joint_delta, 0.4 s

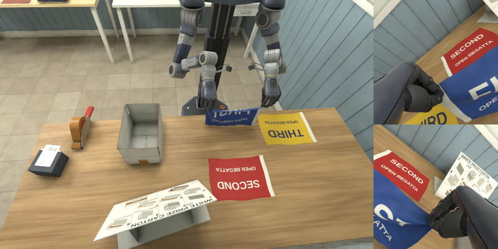R joints 27 33 -49 113 5 -91 29, 518 -131 1013, 18 1 -98, 98 0 18, 0, tips 14 43 124, 21 50 125, 4 52 126, -12 47 122, -27 49 110. L joints 39 39 -61 115 12 -89 34, 515 151 1019, 19 0 -98, -98 0 -19, 0, tips 14 -43 124, 21 -50 125, 4 -50 126, -12 -47 122, -28 -49 109. Torso joints 629. Base. Camera 1090 -307 1745, -54 6 -84, 5 100 3

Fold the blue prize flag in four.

R484535518548501453507500t502513495i499492497m500496498r500501500l500500500 L487527526544506463508500t503484494i499509496m500505498r500501500l500500500 B500500500
